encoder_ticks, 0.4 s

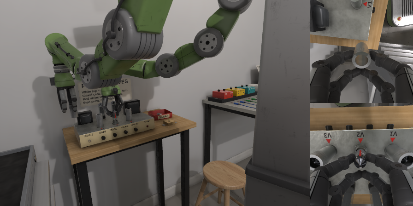R joints -18 29 24 49 135 127 81, 599 -26 118, 0 0 -100, 30 95 0, 15, tips 18 -17 146, 18 14 146, -18 6 146, -18 -4 146. L joints -2 31 20 63 116 153 105, 617 178 187, 0 0 -100, -97 22 0, 24, tips 19 20 146, 18 -20 146, -18 -6 146, -18 5 145. Torso joints 829. Base. Camera -137 481 366, 65 -73 -23, -75 -65 -5
1839,2375,2323,2604,3581,3494,2969,15,18,-17,146,18,14,146,-18,6,146,-18,-4,146,2024,2404,2280,2767,3364,3790,3241,24,19,20,146,18,-20,146,-18,-6,146,-18,5,145,829,0,0,2048

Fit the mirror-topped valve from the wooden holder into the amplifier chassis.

1839,2378,2308,2603,3594,3473,2982,0,18,-3,140,18,-6,137,-18,-12,136,-18,14,135,2024,2404,2280,2766,3364,3790,3242,9,19,9,142,20,-4,140,-18,8,139,-18,-10,138,829,0,0,2048
